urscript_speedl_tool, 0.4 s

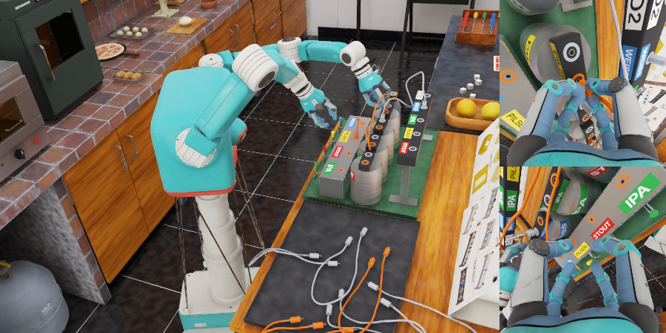R 165 896 1446, 54 84 3, -73 45 51, 36, tips 0 -25 123, 24 0 123, 0 25 123, -25 0 123. L 375 941 1575, 46 82 -34, 88 -39 25, 5, tips 0 15 122, 6 0 117, 0 -4 116, -14 0 122. Base. Camera 1138, -7 59 80, 99 11 0

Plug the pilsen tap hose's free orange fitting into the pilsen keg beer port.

speedl(in_tool([0.000, 0.000, 0.000, 0.00, 0.00, 0.00]), a=5) # right
rq_move(181) # right
set_thumb([0.000, 0.000, 0.000]) # right
set_index([0.000, 0.000, 0.000]) # right
set_middle([0.000, 0.000, 0.000]) # right
set_ring([0.000, 0.000, 0.000]) # right
speedl(in_tool([0.013, -0.010, 0.022, 0.00, 0.00, 0.00]), a=5) # left
rq_move(255) # left
set_thumb([0.003, -0.009, -0.015]) # left
set_index([-0.011, 0.000, -0.019]) # left
set_middle([0.000, 0.011, -0.018]) # left
set_ring([0.010, 0.000, -0.020]) # left
set_base([0.000, 0.000, 0.000])
